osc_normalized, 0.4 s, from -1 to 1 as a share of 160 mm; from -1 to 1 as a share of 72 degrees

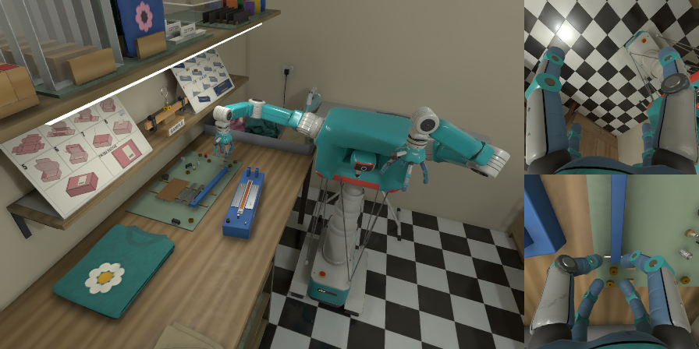R 205 -651 962, 0 -1 -100, -71 -70 1, 34, tips 0 -24 123, 24 0 123, 0 24 123, -24 0 123. L 399 131 1164, 1 0 -100, 0 -100 0, 126, tips 0 73 123, 73 0 123, 0 -73 123, -73 0 123. Base. Camera 1385 -78 1773, -78 -24 -58, -32 95 4

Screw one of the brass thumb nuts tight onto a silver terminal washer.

[0.002, 0.000, 0.000, 0.001, 0.001, 0.002, 0.45, 0.000, 0.000, 0.000, 0.000, 0.000, 0.000, 0.000, 0.000, 0.000, 0.000, 0.000, 0.000, 0.001, 0.000, 0.000, 0.000, 0.000, 0.000, -1.00, 0.000, 0.000, 0.000, 0.000, 0.000, 0.000, 0.000, 0.000, 0.000, 0.000, 0.000, 0.000, -0.264, 0.000, 0.000]
